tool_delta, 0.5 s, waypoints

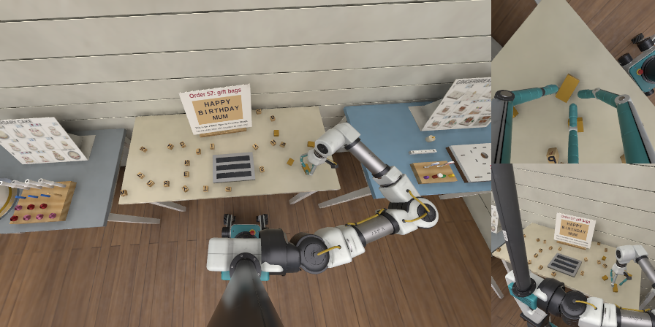R 324 858 307, 6 100 2, -93 6 -35, 34, tips 0 -38 199, 14 8 200, -14 8 200. Base. Camera 919, -1 93 36, 100 1 0

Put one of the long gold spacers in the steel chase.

R498502521501500500499t500500500i500500500m500500500
